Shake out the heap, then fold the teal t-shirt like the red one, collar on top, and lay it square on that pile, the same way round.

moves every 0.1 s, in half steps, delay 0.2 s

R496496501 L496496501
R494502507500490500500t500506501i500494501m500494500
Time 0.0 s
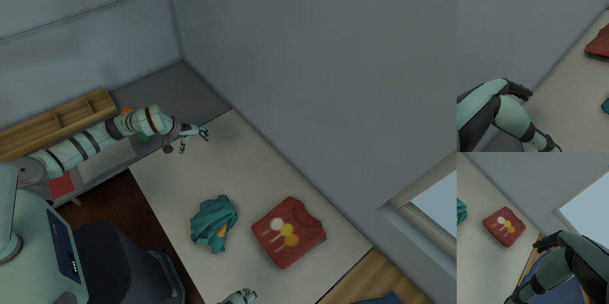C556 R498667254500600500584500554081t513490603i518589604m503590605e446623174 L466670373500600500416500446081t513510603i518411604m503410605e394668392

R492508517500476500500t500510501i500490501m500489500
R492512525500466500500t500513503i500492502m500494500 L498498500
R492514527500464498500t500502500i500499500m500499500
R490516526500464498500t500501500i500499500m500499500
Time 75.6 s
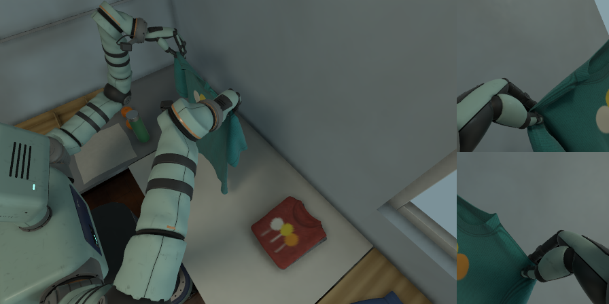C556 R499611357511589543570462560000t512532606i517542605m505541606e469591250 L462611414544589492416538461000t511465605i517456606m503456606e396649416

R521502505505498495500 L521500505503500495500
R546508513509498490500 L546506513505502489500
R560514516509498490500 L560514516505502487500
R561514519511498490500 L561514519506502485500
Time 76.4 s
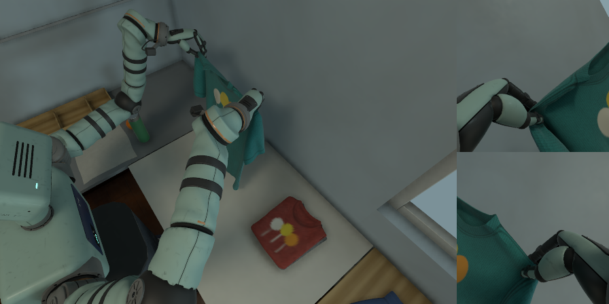C556 R517616363519584551564450558000t512532606i517542605m505541606e476599255 L480616421555584495420550466000t511465605i517456606m503456606e406656410

R557510518511498488500 L557510518506502485500
R559512518511498488500 L557512520506500485500
R559512518511498488500 L557512520506500485500
R557512518511498488500 L557510520508502483500
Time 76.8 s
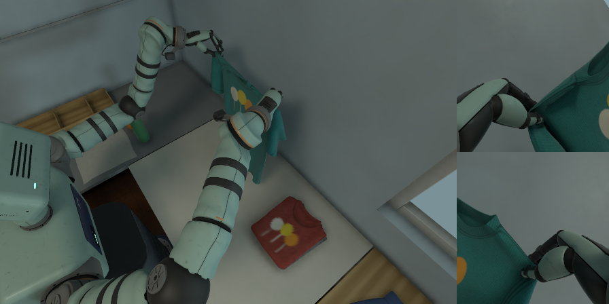C556 R530619368524578558559441555000t512532606i517542605m505541606e481605261 L493619426563578497425559469000t511465605i517456606m503456606e409658406

R555510517511498488500 L555510517508502483500
R556510515513500489500e514540544 L553512519506502485500
R554518515513498489500 L552518516506502483500
R544528515511496488500 L544524513506502483500
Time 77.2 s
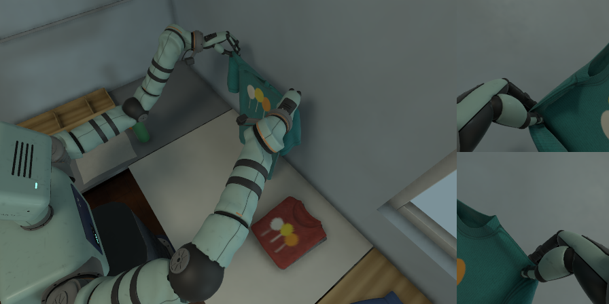C556 R544622373529571564553432551000t512531606i517541605m505541606e484613268 L507622430570571500431568474000t511465605i517456606m503456606e413657403

R516536502e533572502 L516532502
R489540487503498497500 L489538487501502496500
R475538476 L472540479
R463544475 L464544477500502498500
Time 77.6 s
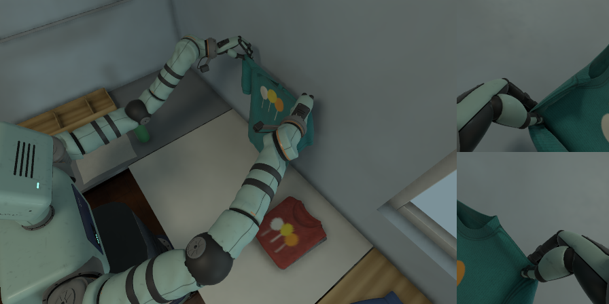C556 R551628376532566568548427549000t512531606i517541605m505541606e488622271 L515628433576565501437574477000t511465605i517456606m503456606e414660402

R460548476502498500500 L462548477e480568497
R462550479502496500500 L462550479500504500500e479564495
R462550477500496500500 L462550477e474560496
R459548476 L462546477498504501500e472556497
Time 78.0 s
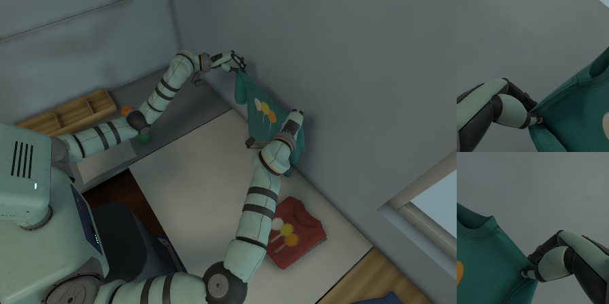C556 R544639370532564570547425548000t512531606i517541605m505541606e495640258 L507639428577564500437575478000t511465605i517456606m503456606e407679402

R457546475500498502500 L461544474
R457546475497498503500 L459544474499502504500
R457544475497496503500 L457544473499502506500
R457544473497496503500 L457544473
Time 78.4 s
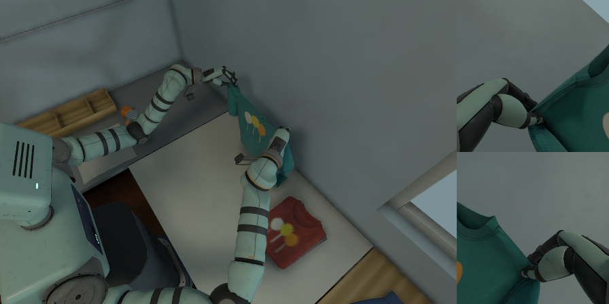C556 R536651365531565570547426548000t512531606i517541605m505541606e496650250 L499651423576565499436574479000t511465605i517456606m503456606e400691401

R457546475497498503500 L459544474497504503500
R459546476495498503500 L459544474
R459544474 L459544474499502504500
R457544473497498503500 L459542474499502506500
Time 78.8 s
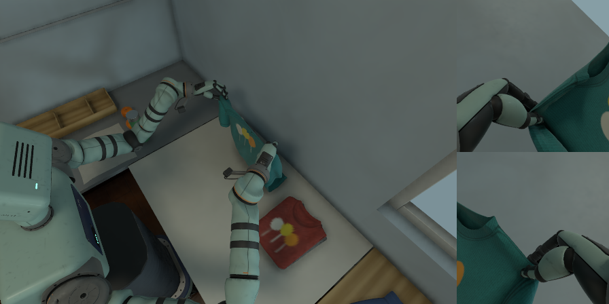C556 R527661359528567569547428551000t512531606i517541605m505541606e496657243 L490661417574567497434572479000t511465605i517456606m503456606e392702399

R459544476497498503500 L459544474e465536481
R459542476497498503500 L459544474497502503500e464536479
R459544474497498503500 L459544474497504505500e461534480
R459544474497498503500 L459544474
